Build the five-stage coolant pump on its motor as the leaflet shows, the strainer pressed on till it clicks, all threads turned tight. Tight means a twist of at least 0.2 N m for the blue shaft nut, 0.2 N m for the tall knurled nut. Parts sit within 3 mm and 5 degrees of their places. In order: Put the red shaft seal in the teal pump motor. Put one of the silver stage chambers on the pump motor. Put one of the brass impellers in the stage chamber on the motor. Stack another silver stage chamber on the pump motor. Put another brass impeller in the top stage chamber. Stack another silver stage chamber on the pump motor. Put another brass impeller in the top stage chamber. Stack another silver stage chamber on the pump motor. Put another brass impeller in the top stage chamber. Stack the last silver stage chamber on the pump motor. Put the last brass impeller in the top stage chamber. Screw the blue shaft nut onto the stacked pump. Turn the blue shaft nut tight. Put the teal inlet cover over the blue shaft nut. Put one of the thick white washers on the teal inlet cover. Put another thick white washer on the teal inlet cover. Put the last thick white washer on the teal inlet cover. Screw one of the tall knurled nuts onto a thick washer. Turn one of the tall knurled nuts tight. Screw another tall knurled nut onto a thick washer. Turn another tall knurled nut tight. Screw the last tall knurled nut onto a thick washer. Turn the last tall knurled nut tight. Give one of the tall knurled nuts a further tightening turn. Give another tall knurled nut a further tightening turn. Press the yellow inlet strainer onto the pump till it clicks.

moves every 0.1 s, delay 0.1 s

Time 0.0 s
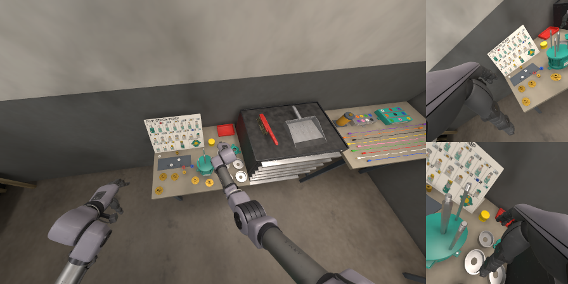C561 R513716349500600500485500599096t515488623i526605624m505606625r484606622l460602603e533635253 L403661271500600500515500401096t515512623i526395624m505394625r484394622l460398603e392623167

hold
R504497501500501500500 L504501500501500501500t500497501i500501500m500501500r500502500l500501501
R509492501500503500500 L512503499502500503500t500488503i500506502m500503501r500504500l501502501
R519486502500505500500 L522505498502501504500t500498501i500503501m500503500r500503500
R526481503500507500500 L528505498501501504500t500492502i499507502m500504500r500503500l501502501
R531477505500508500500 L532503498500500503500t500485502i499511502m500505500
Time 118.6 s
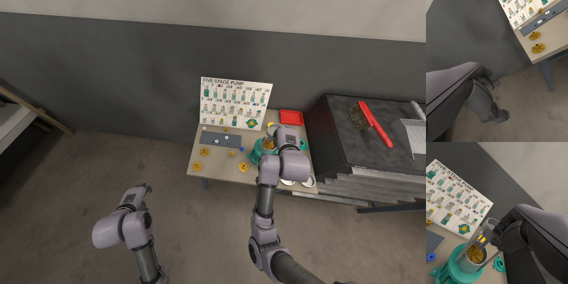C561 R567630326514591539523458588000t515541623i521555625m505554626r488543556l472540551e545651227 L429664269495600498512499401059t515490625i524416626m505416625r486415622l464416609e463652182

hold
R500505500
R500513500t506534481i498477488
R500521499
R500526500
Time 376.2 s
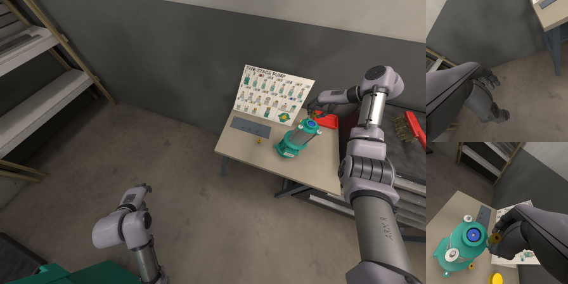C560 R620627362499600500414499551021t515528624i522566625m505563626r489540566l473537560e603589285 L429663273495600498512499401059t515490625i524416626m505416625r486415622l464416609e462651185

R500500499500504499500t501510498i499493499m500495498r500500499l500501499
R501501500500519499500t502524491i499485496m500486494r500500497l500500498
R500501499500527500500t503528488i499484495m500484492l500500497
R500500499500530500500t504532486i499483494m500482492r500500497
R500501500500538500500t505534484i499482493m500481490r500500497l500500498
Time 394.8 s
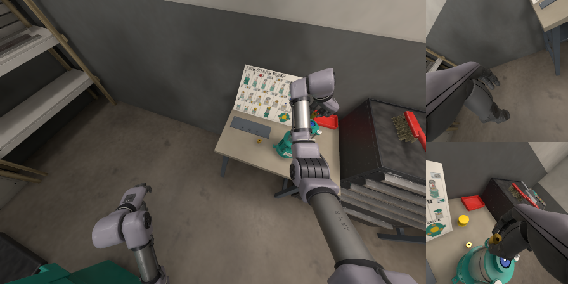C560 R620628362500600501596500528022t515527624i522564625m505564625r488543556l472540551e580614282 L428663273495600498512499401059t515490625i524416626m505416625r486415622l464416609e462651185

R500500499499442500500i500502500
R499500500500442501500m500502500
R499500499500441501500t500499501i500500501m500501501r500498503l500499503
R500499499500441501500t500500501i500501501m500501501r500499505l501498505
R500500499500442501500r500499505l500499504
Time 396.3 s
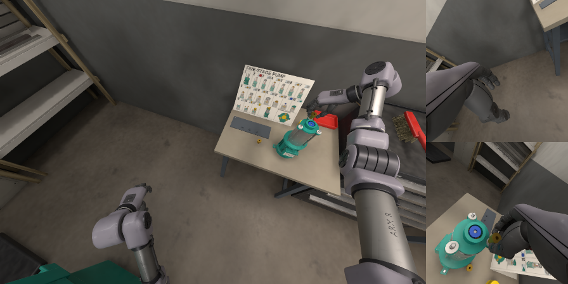C560 R620628362499600500411499546018t515530624i522563625m505562624r489540565l473538558e602588285 L429663273495600498512499401059t515490625i524416626m505416625r486415622l464416609e462651185

R500500500499524500500t503525490r500500497
R500500500500528500500i499486495r500500497l500500498
R500500500500534500500t504524491m500490496r500500497l500500498
R499500500500544500500r500500497l500500498
R499500501500553500500t504524491r500501497l500501498
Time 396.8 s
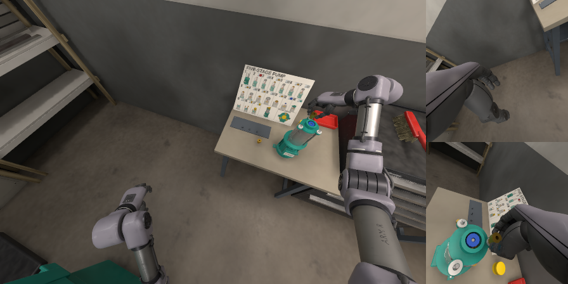C560 R620628362500600499445501583017t514531624i522563625m505562624r489540560l473538555e608604274 L429663273495600498512499401059t515490625i524416626m505416625r486415622l464416609e462651185

R499500501501556500500t505527489i499485495m500489495l500501498
R499500501501555500500t505529487i499483494m500488494r500501498l500501498
R500500501501556500500t505530487r500501498l500501498
R500500502500557500500r500501499
R500500502499557500500t505530487m500488495r500502499l500501499
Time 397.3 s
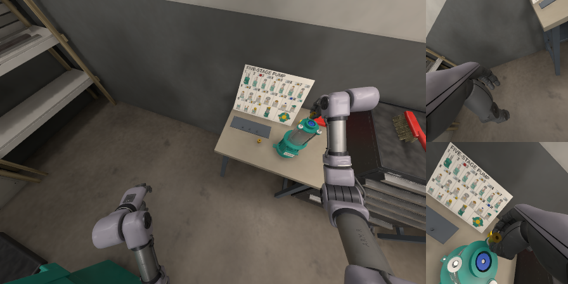C560 R620629362499600501551500586016t515531624i522563625m505561624r488542556l472539551e596620270 L428663273494600498512499401059t515490625i524416626m505416625r486415622l464416609e462651186

R501500502499556500500
R501500502499557499500t505529488i499484494m500489496
R501500502499556499500
R501499502499558500500t504527489i499486495m500491496
R501499501499548500500t503516495i499492498m500495498
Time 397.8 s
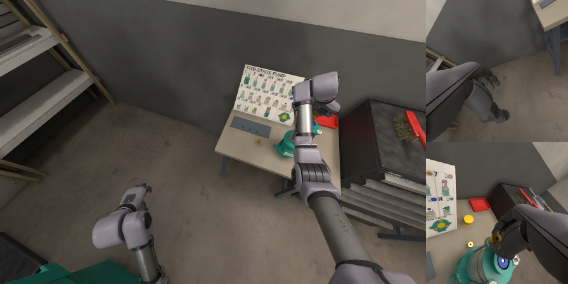C560 R620629362499600502600501502017t514530624i522562625m505561624r488543555l472540551e577609287 L428663273494600498512499401059t515490625i524416626m505416625r486415622l464416609e462651185

R500499501499532499500t501502500i500499500m500499500
R500499501499507499500t501500500i500501500m500500499
R500500500499479500500t501500500i500501500m500500499
R500500500499459501500i500501500m500500499
R499500500499449500500t501500500i500502500m500501500
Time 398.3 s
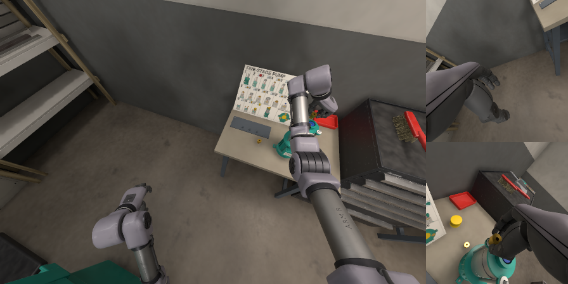C560 R620629362500600501600500504021t514527624i522564625m505562624r488543555l472540551e577609286 L429663273495600498512499401059t515490625i524416626m505416625r486415622l464416609e462651185

R499500500500444500500t500497499i500505499m500504500
R499500500500443500500t500496499i500504500m500504500
R500499499500442501500t500497499i500502500m500502500
R500499499500441501500t500499500m500501500r500498503l500499503
R500499499500443501500t500500501m500501501r500498504l500499504
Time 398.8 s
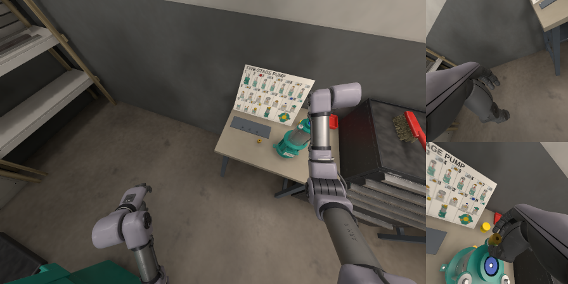C560 R620629362501600500547500588028t515524623i522568625m505566624r488543556l472540552e597620270 L429663273495600498512499401059t515490625i524416626m505416625r486415622l464416609e462651185

R499500499500443501500r500498505l500499504
R500500499500442502500i500501500
R501501499500442502500t499499501
R502500499500445502500t499499501i500499500m500499500r500499505l500499504
R501499500501453502500t500504500i500496500m500496500r500499505
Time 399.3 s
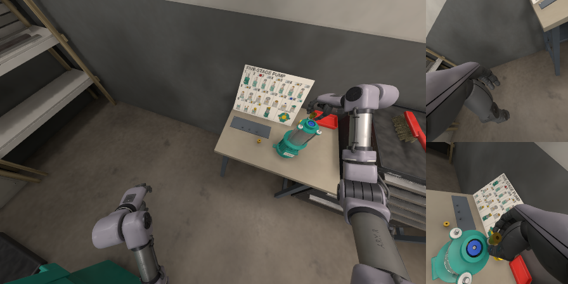C560 R620629361501600499447501585028t515524625i522568625m505567625r489540562l473538557e609607271 L429663273495600498512499401059t515490625i524416626m505416625r486415622l464416609e462651185

R500498501501464501500t500506500m500496500
R500500500500469500500t500506500i500496500m500496500
R500500500500473500500t500503500i500500501m500499500
R499499499500482500500t501512496i499493498m500494498r500500499l500500499
R499499499500495500500t503527489i499486495m500488494r500500497l500500497
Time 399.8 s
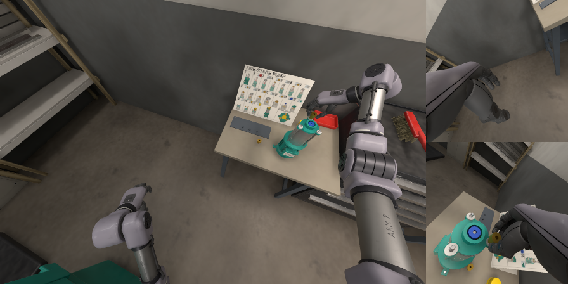C560 R620628362499600500413499548020t515529625i522566626m505564625r489540566l473538559e603591283 L429663273495600498512499401059t515490625i524416626m505416625r486415622l464416609e462651185

R500501500499512499500t504536482i499481492m500483491
R500500500499523499500t504536482m500483491r500500497l500500498
R499500500500528500500t504534484m500483492r500500497l500500498
R499500500500532500500t504529488i499485495m500485494r500500497l500500498
R499500501500542500500t504525490i499487496m500487495r500500497l500500498
